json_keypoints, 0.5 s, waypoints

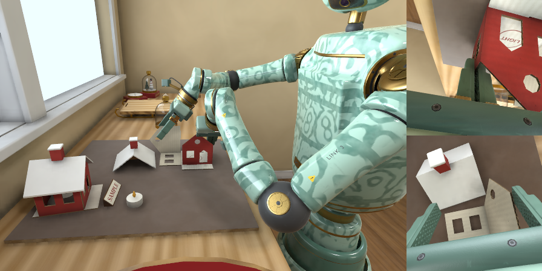R 600 -75 106, 61 10 -79, 15 -99 -2, 101. L 432 -60 76, 9 -61 -79, 99 15 0, 3. Base. Camera 445 644 382, 2 -93 -38, -100 -3 3
{"right": {"points": [527.1, -87.4, 199.8, 591.5, -15.5, 106.5, 609.1, -134.7, 104.6]}, "left": {"points": [421.9, 13.6, 170.2, 443.6, -58.4, 76.0, 421.2, -61.7, 76.1]}, "base": [0.0, 0.0, 0.000]}

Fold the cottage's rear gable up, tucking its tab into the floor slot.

{"right": {"points": [531.0, -88.0, 194.3, 597.9, -33.2, 100.5, 610.6, -119.0, 99.6]}, "left": {"points": [422.6, 12.8, 166.4, 444.5, -58.5, 71.6, 420.5, -61.9, 71.7]}, "base": [0.0, -0.2, 0.000]}
